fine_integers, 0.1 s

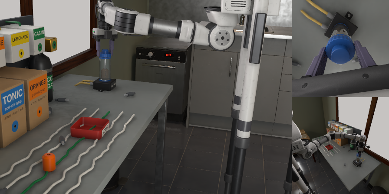R 766 -249 175, 0 0 -100, -75 -66 0, 56. Base. Camera 270 1542 547, 15 -94 -30, -98 -17 4
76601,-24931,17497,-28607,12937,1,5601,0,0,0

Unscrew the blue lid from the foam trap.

76523,-24964,17557,-29228,11483,10,4784,-7,-11,-4
